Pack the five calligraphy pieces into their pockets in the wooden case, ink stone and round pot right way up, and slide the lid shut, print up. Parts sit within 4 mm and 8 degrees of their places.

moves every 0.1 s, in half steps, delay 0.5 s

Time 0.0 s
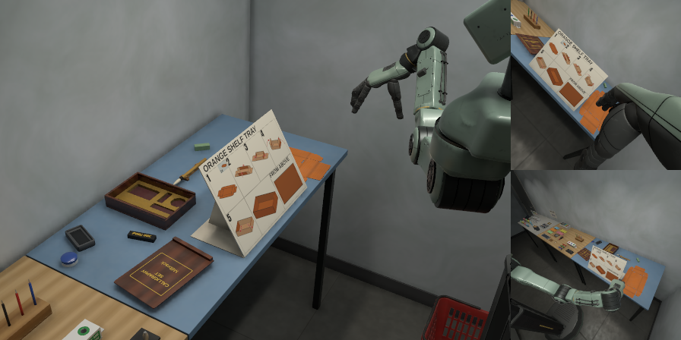C532 R601690641500600500405500531115t519487648i527625649m505626650r484626645e619676563

hold
Rm500498500
Ri497500500m500477498r500488501
Ri495500500m501448482r500451492
Ri493500499m502435455r502430465
Rm502453449r503440438
Rm502479464r504471444
Rm501495486r501494469
Rm500498492
Rm500500494r500500498
R500496500
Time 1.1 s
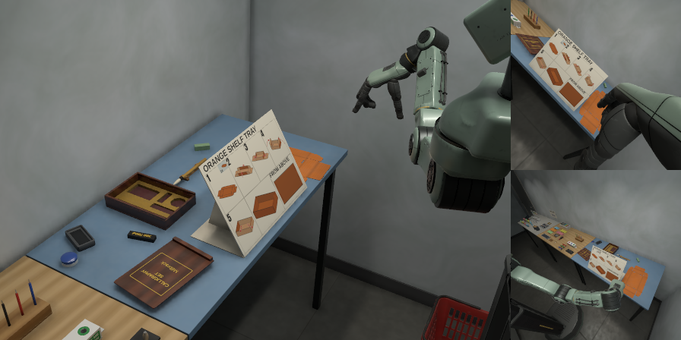C532 R601690641500600500405500531083t519487647i521622650m507557609r485554611e619676563

R500486500e500488500
R500474500e500474500
R499462499e500464500
R500454497e500458500
R501450499e501454501
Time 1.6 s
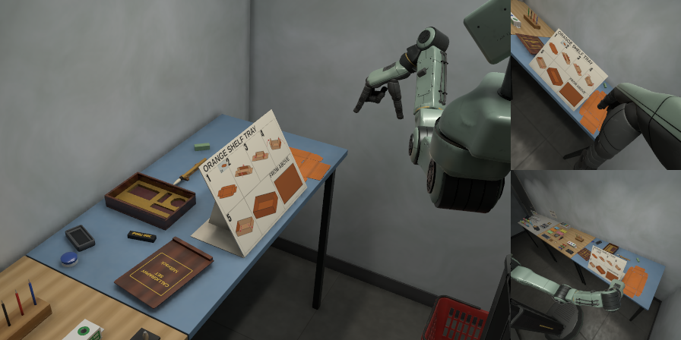C532 R601690641500600500405500531080t520487647i520621650m508552590r487548580e619676563

R500452500e501454501
R500458500e500458500
R500460500e500460500
R500464500e500462500
R499462499e500462500
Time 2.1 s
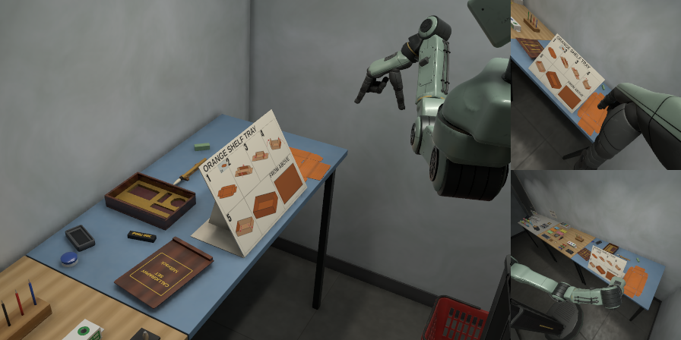C532 R601680641500600500405500531080t520487647i520621650m508553590r487548580e619669564

R499460499e500460500
R500458500e500460500
R500464500e500464500
R500464500e500464500
R500462500e500462500
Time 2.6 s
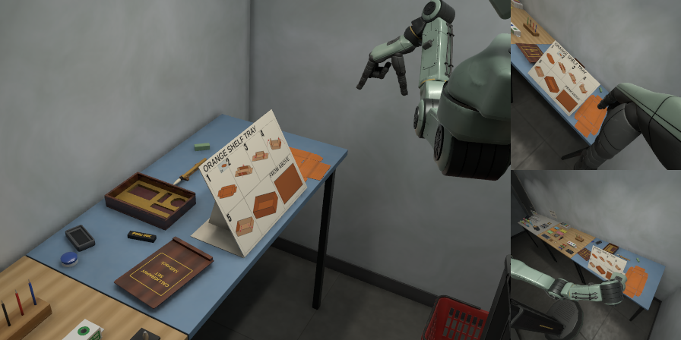C532 R601669641500600500405500531080t520487647i520621650m508553590r487548580e619657564

R500462500e500462500
R500464497e500464500
R500466497e500466497
R500472500e500466497
R500482500e500478497
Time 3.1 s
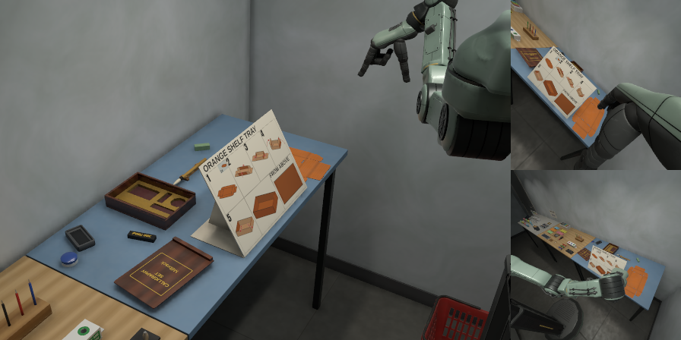C532 R601658641500600500405500531080t520487647i520621650m508553590r487548580e619646564

hold
hold
hold
hold
hold
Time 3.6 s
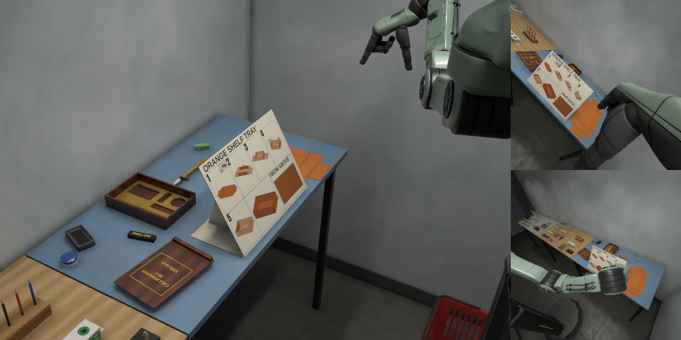C532 R601649641500600500405500531080t520487647i520621650m508553590r487548580e619635563

B501500499
B504500495
B510500488
B517500480
B523499472
R497502503 B528499466
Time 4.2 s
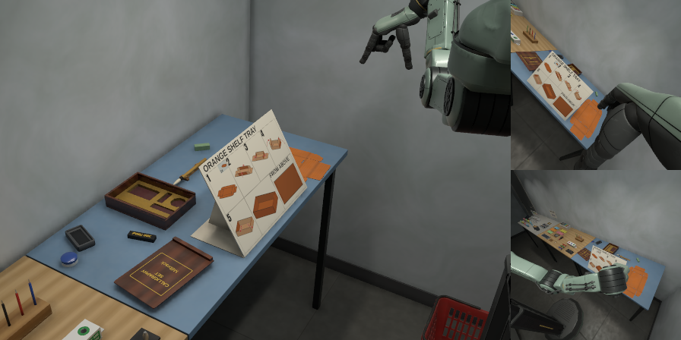C532 R601649641500600500405500531080t520487647i520621650m508553590r487548580e618635563

B533499461
B538499456
R500498500 B542498449
B546498444
R500500500 B550497441
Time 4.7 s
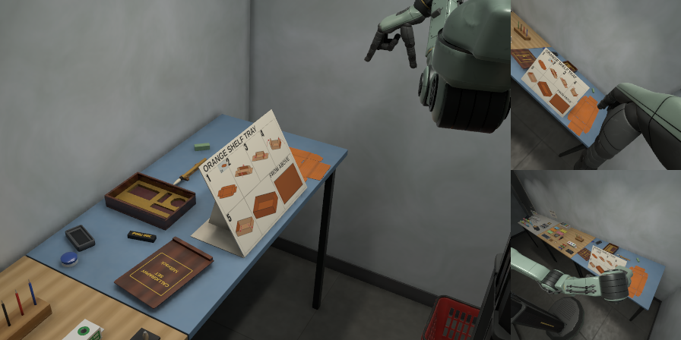C532 R607649645500600500408500539080t520487647i520621650m508553590r487548580e618635567

B552497438
B554497436
B555496435
B556496433
B556496434
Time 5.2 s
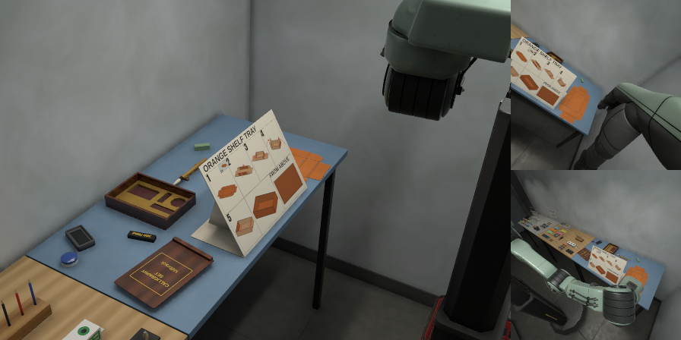C532 R621649654500600500418500557080t520487647i520621650m508553590r487548580e616635575

B556496435
B555496436
B553497439
B550497442
B547497445
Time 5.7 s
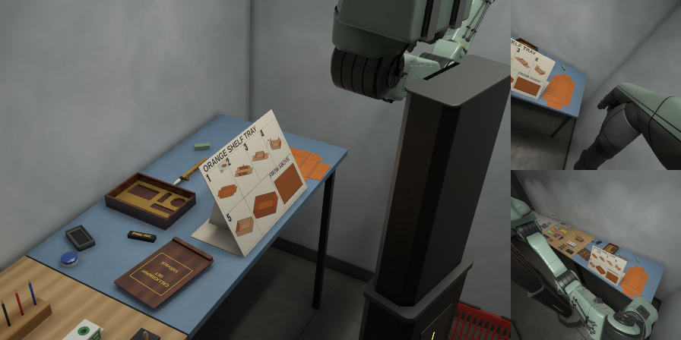C532 R642649661500600500435500576080t520487647i520621650m508553590r487548580e617635585

B543497449
B539498455
B534498461
B529498466
B523499472
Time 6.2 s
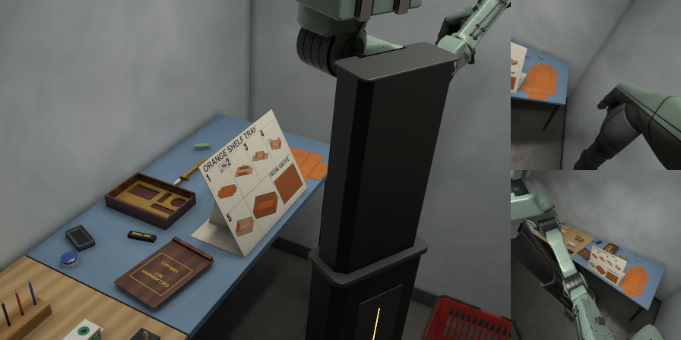C532 R662649663500600500454500589080t520487647i520621650m508553590r487548580e620635595

R500498497 B518499481
R499498499 B512499486
R497498500 B506499492
hold
hold
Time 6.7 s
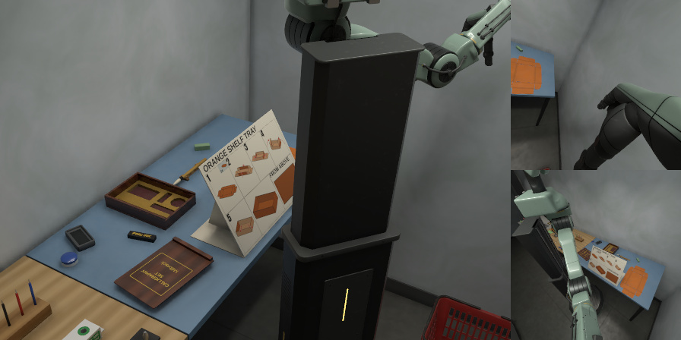C532 R675649661500600500468500595080t520487647i520621650m508553590r487548580e623635600

hold
hold
hold
hold
hold
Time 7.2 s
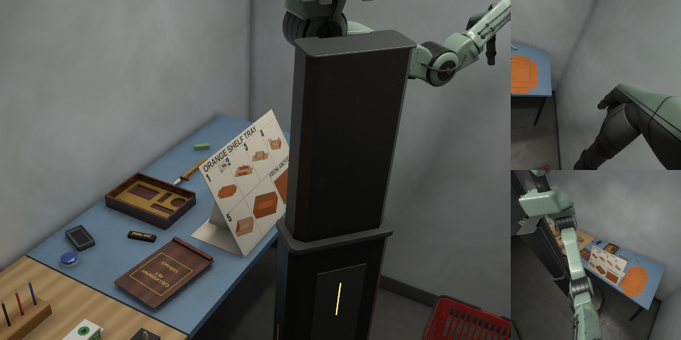C532 R676649662500600500470500595080t520487647i520621650m508553590r487548580e624635602

R497500500t500501500i500503499
R483504507503498500500i500504499
R466510517504498501500t500502500i500502499
R444516533507496501500t500501500i500502499
R422520545508494500500t500501501i500499500
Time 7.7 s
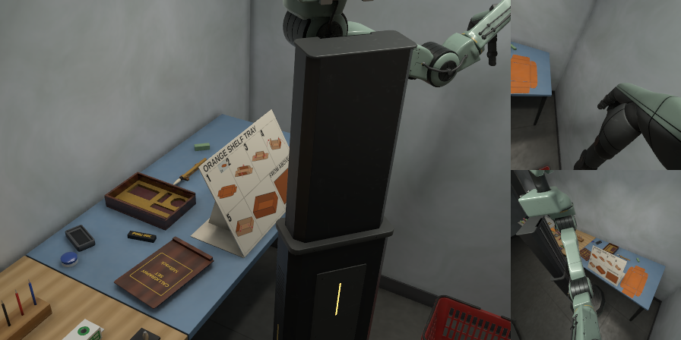C532 R676649661500600500470500596080t520487647i520621650m508553590r487548580e624635602

R404528553510494501500
R393532559513492504500t500503501i500498501
R386534561513492504500t500502501
R384532560511492502500t500502501
R383530556509490505500
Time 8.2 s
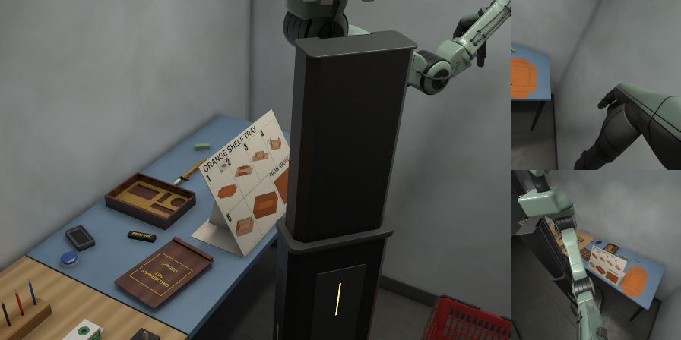C532 R667652666500600504468496595079t520489648i520623649m508553590r487548580e620642603

R381528552506488505500t500502500i500499500
R378528549504488504500t500503501i500497501m500500499r500500499
R378526546502488504500t500510502i500491502m500500497r500500497
R376526545502486504500t500499500i500499500m501500500r500500499
R376526545502486504500t500500499i500501499m500500501r500500501
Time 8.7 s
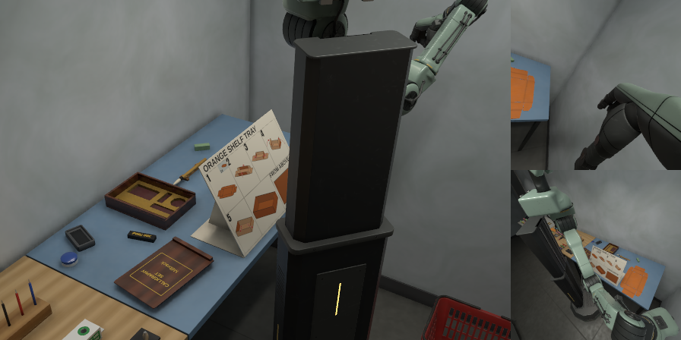C532 R634661684497599515461485591076t520491649i520621650m508553590r487548580e600663609

R375526541499486504500t500503501i500497501m500499500r500501500
R372522535496486502500t500497499i500501499m500500501r500500501
R371522529494484500500t500500499i500500499
R370522525494484500500t500503500i500496500m500500499r500499500
R368522524494484500500t500498499i500507498m499500500r500500501
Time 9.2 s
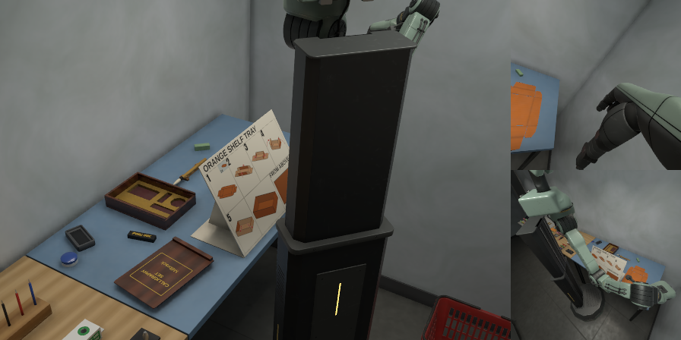C532 R603668696493598517452482586069t520496650i520615651m508552588r487548578e586672613

R368522521493484499500t500499499i500506498
R369522511493484499500t500500499m500500501
R367522501494484497500t500503499
R367522493497484495500i499504498
R368522486497484495500t499502500
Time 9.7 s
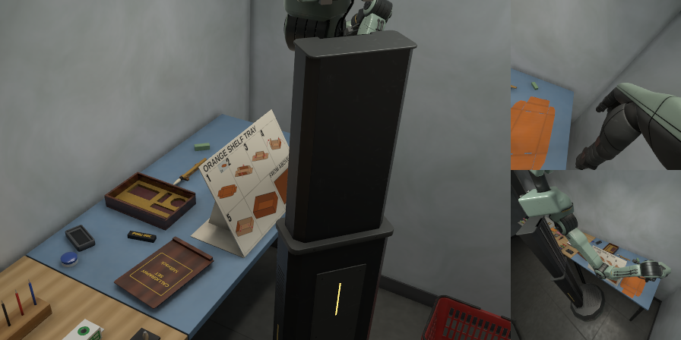C532 R564675706491599510439487578064t520497650i520610652m508552589r487548579e565677620

R369524479497484495500t500504501i500506499r500500499
R368522473498482496500t500514501i500498500m500500497r500500497
R375522460501480496500t500501500i500508498m500501500r500500499
R378522447501480496500t500499500i500504498m500500501r500500501
R381520438503480497500i500503498
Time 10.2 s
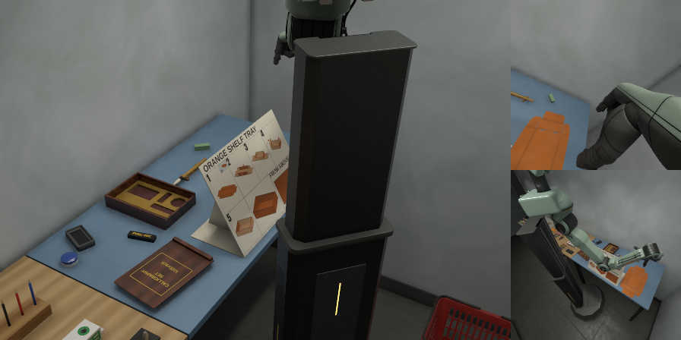C532 R528681705494600503427494568064t520498648i520612652m508552590r487548580e547680621

R383520433503478497500t500499500i500496499r500500501
R388520427503476497500t500501500i500498498
R392520422500474497500t500502500
R397518418499470499500t500503500i500505499
R399518415499468499500t500516500i500491501m500500497r500500497
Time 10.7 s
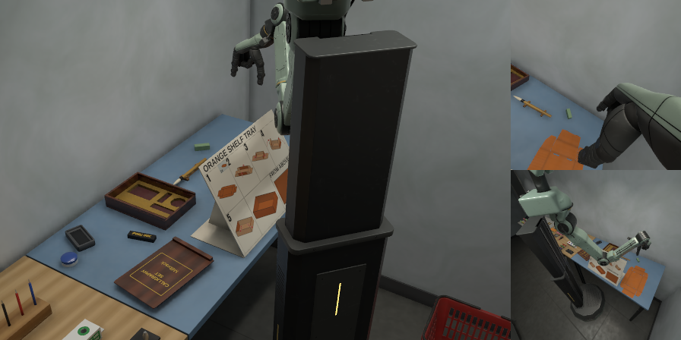C532 R493687694499600503416498554061t520502649i520612652m508552590r487548580e531685614

R402520412497468500500t500501500i500497500m500500499r500500499
R403520410496466499500t500499499i500498499r500500501
R405524409493464499500i500501499m500500502r500500502
R405528409491464498500t500504500i500499500m500501500r499500500
R407530409491464498500t500501500i500499500m500500501r499500500
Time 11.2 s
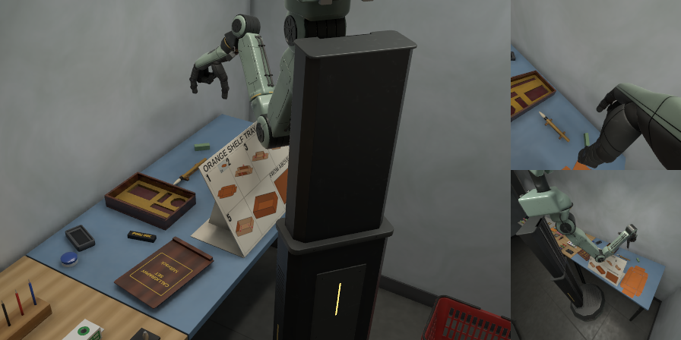C532 R466692674502600504406501533058t520505649i520612650m508552590r487548580e521689606

R407530409493464499500i500498500r500500499
R409536410493466499500r501500500
R410542408493468499500
R413548411494470500500
R415554412496472502500
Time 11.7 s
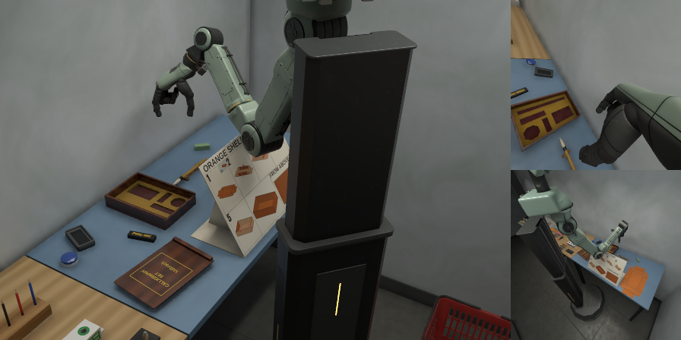C532 R437700646505600500400505497051t520509649i520606650m508553589r486548579e509689597

R416558411497474503500
R417558412497476503500
R420562412499478504500
R425568413499480507500
R430574413500484508500
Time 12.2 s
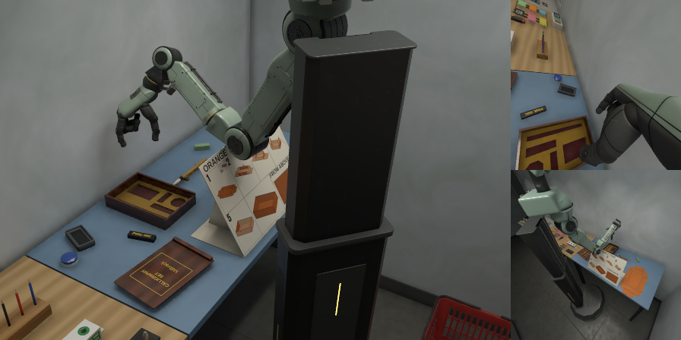C532 R413712621508600497406506467051t520508649i520605650m508552590r487548579e498688591

R435576414502486510500
R439574418501488511500
R442570424501488511500
R453562439500490508500
R464552457500494506500t500501500
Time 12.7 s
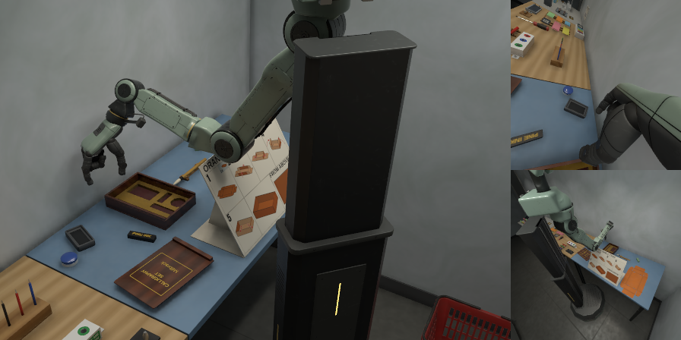C532 R391730597506600497414504449051t520508649i520604650m508552590r487548579e489685583

R480544477500498506500i500499500
R493536493
R499528501
R500518503499500501500
R500510503
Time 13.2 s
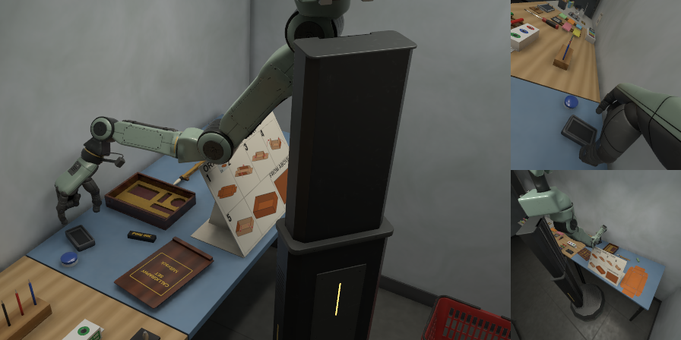C532 R378747579500600499420500440051t520508649i520604650m508552590r487548579e482682578

hold
hold
hold
R501500501
hold
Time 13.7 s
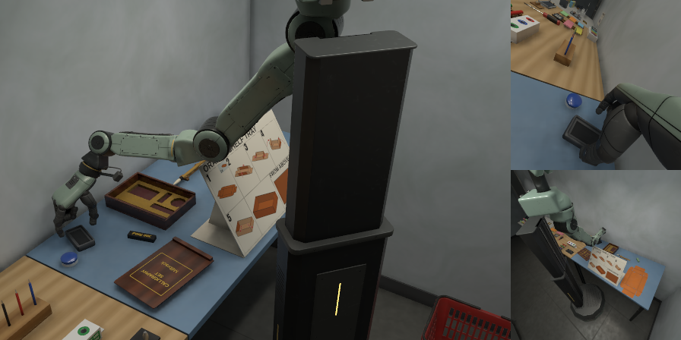C532 R376755577499600498420498440050t520509649i520604650m508552590r487548579e479681577

R500502500t500502500i500499500
R499514501t500504500i500497500m500500499
R497524506t500509500i500492500m500500497r500500498
R497528506t500503500i500498500m500501500r499500500
R499526504t500504500i500497500m500500501
R501522501t500499500i499500500r500500501
R500514500
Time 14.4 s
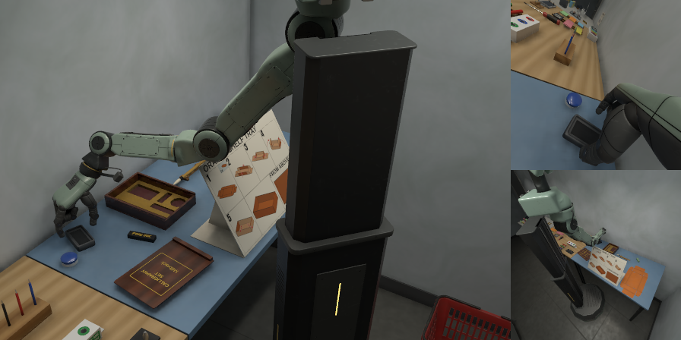C532 R376756577498600498420498440049t520509649i520603650m508552590r487548579e479680577

hold
R500502500
Rt500502500i501498500
Rt500505500i501495500
hold
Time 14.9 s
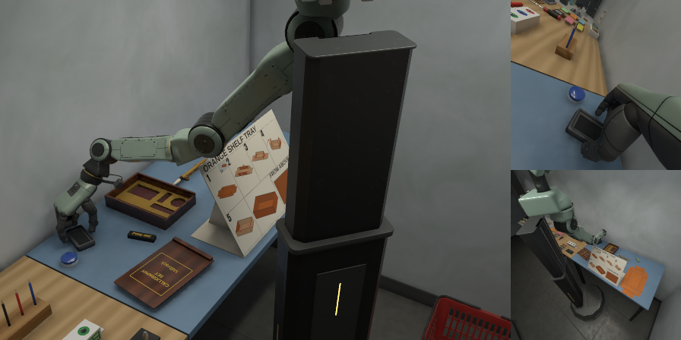C532 R376763578499600498420498440041t520515649i519598650m508552590r486548579e476678579

Rt500505500i500495500
Rt500499500i500495500
Ri500495500
Ri500495500
Rt500505500
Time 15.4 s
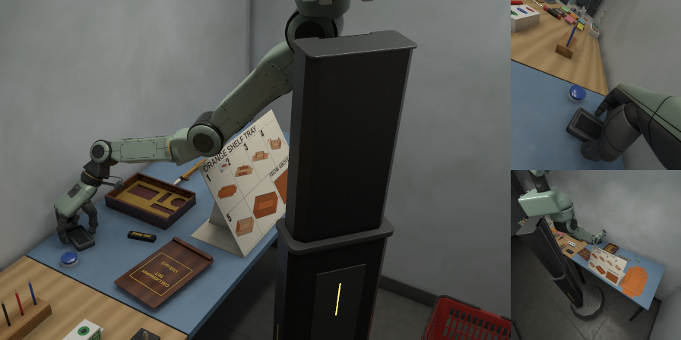C532 R376763578498600498420498440039t520516649i520596650m508552590r487548579e475678579

Rt500514499i501488498m500500497r500500497
Rt501523497i502481496m500499496r500500496
Rt502523496i503478495
Rt502525495i503476494m500500496r500500497
Rm500500496r500500497
Rm500500496r500500497
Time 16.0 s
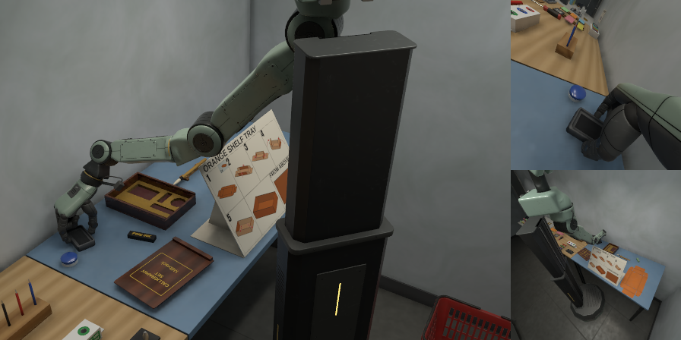C532 R376763578498600498420498440034t520518649i520589650m508552590r487548579e475678579

Rm500500496r500501497
R500496500m500500496r500501497
R500480500
R500460500m500501497r500501497
R501434501500498500500
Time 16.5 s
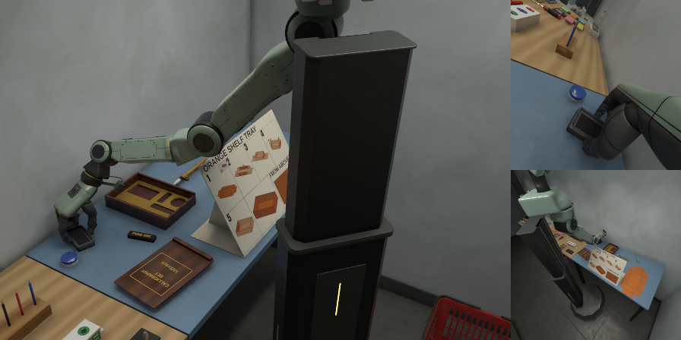C532 R376763578498600498420498440030t520520649i519588650m508552583r487548573e475678579

R506420508501494499500
R522436536504490496500m500501498r499502499
R540464566505486494500
R552486582504486493500
R557494589504484493500
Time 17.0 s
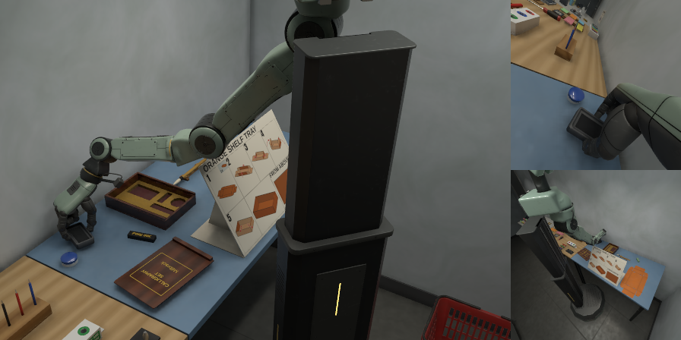C532 R376758578498600499420498439031t520520649i519588650m508552578r487550569e478680578

R559498590505484494500
R557498589505484494500
R557500589505484494500
R557498589505484494500
R556498588508484494500
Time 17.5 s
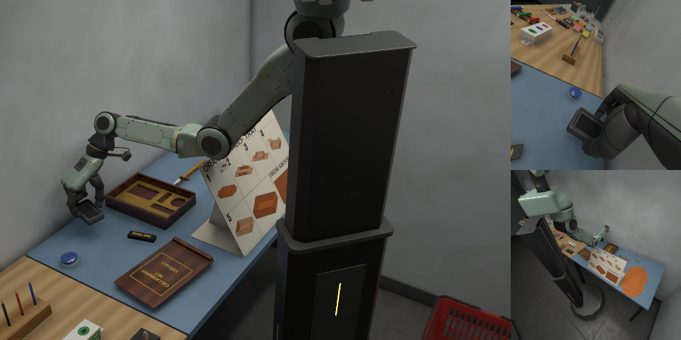C532 R385746592502600502427503431031t520520649i519588650m508554575r486552568e482681584

R554498586508484494500
R548500575505488494500
R540500560504490496500
R528502544505492497500
R520506529504494498500
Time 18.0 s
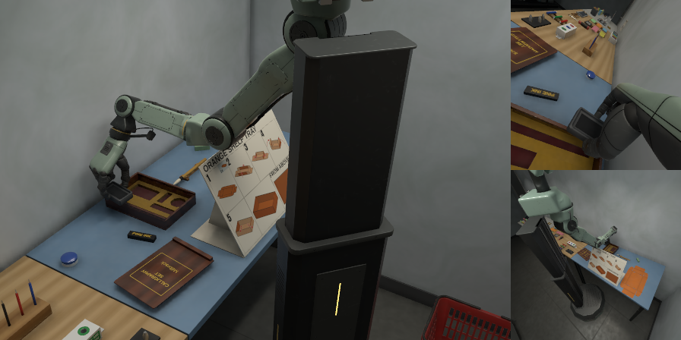C532 R400746614505600507438509422031t520520649i519588650m508554575r486552568e485680593

R511510515501496499500
R505512507501498499500
Rt501524495
R500502500
hold
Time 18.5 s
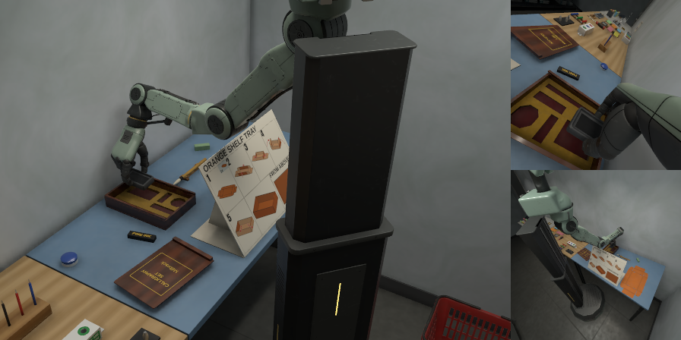C532 R412747634507599513448515416031t520520649i519588650m508554575r486552568e486677602

hold
hold
R501510499503500503500
R503522500505500507500
R504526498505500507500
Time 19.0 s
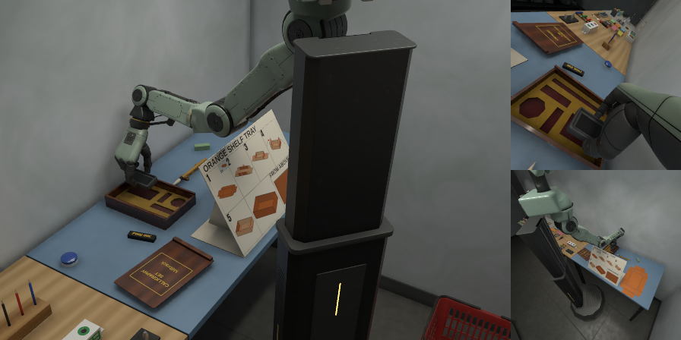C532 R413749635508599514449516416031t519520649i519588650m508554575r486552568e486676602

R503522500505500507500
R501518499
R500512500
R500508500501500501500
R500506500
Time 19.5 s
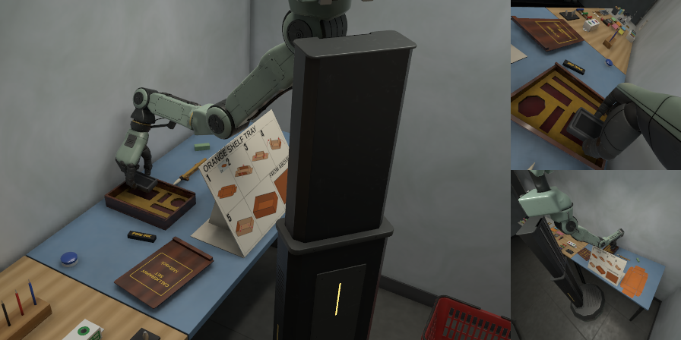C532 R413753635505599516448516416031t519520649i519588650m508554575r486552568e488678601

R501506499
R501506499
R501504496
R502502491
R503502494497500497500
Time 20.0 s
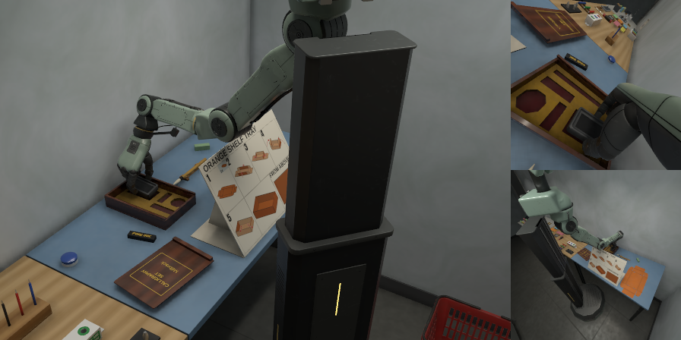C532 R413757635502598518448517416031t519520649i519588650m508554575r486552568e489679600

R499502499495500493500
R496504502495500490500
R496506502497500492500t501518497i503482496
R499504501497500495500t500506499i501494499
R500502500499500499500t499500500i500501500
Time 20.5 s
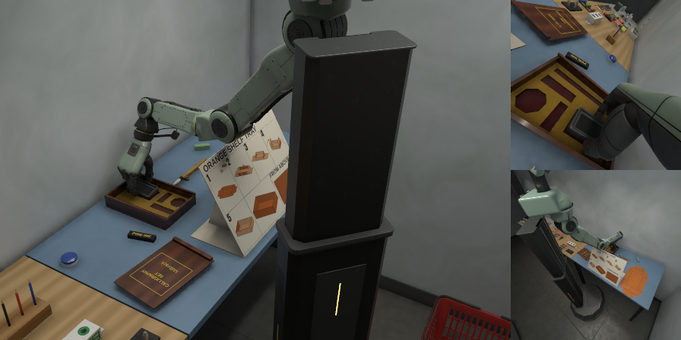C532 R413759635502598518448517416031t519520649i519588650m508554575r486552568e489680600

hold
Rt500501500i500502500
Rt501500500i500502500
Rt501497500i500505500
Rt500497500i499506501
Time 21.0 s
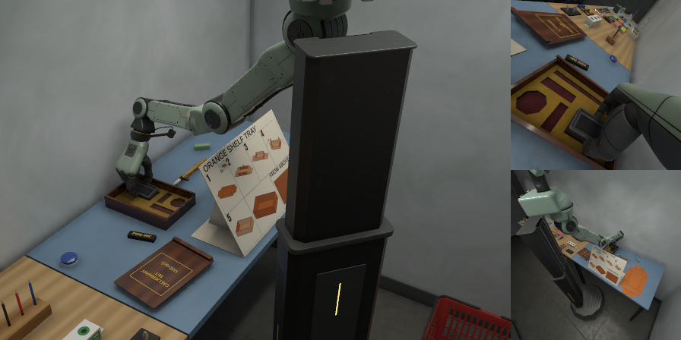C532 R413760635509599514449516416033t519519649i519588650m508554575r486552568e484674604

Ri500507501
hold
R500504500i500506500
Rt500499500i499506500
Ri499506500
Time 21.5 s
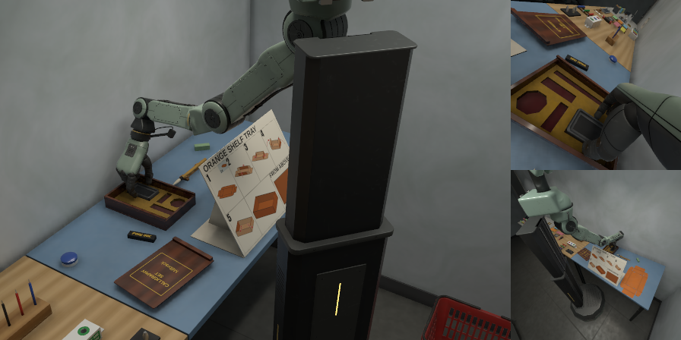C532 R413760634508599514449516416035t519517649i520589649m508554575r486552568e484674604

Ri499506500
hold
Rt500498500
hold
Rt500497500
hold
Ri500503500
R501498501t500496500
R501482501
R501466501i500500501
R500462500i500497500
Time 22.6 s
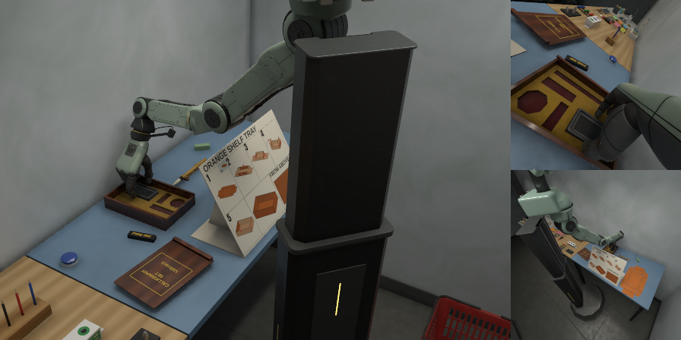C532 R413759634508599514449516416037t519518648i519595650m508554575r486552568e484674604

R501468499t500502500i500497500m500499506r500498505
R500476500t500503500m500499507r501497508
R500486500m500501509r501497508
R500494500m500500507r500499506
R500498500m500500506r500499504
Rm500499504r500500503
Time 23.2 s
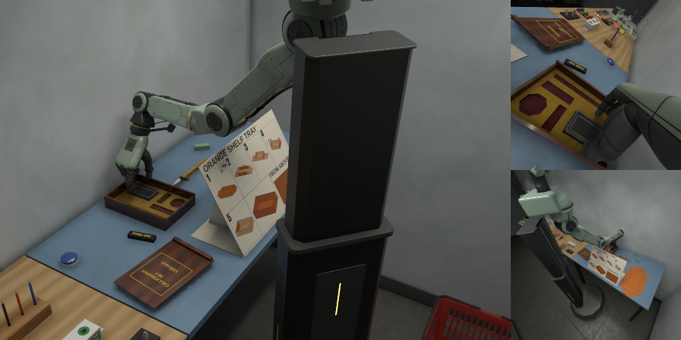C532 R413753634508599514449516416041t519514649i519595650m508554576r486552568e486676602

hold
hold
R505494507501510499500t500501500m500500501
R509486514501522496500i500499500
R515480522503536494500t501502500i501497500
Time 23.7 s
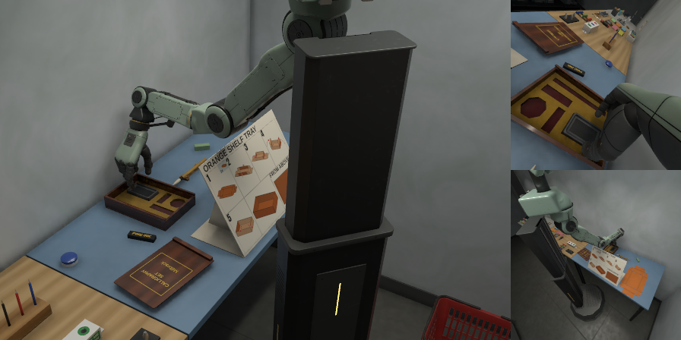C532 R413750634508599514449516416038t519517649i519595650m508553587r486549578e486677602

R521474527504546493500t501507500i501492500m500500498r500500498
R523472531504552493500t500502500i500499500m500501500r500500501
R523472531504554493500t500505500i500495500m500500499r500500499
R522472533504556493500t500499500i500502500m500500501r500500501
R520474532503556494500t500501500i500501500
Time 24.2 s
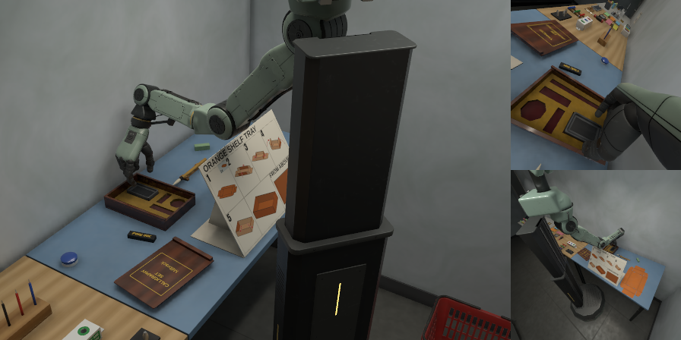C532 R415747637513598514437519425036t519518648i519594650m508552590r487549579e489679601

R519476530503554494500t500499500i500502500
R520478529503554494500t500501500i500499500
R519478530504556496500t500503500i500496500
R520482529503556497500t500501500i500499500
R518484527503554497500t500503500i500498500
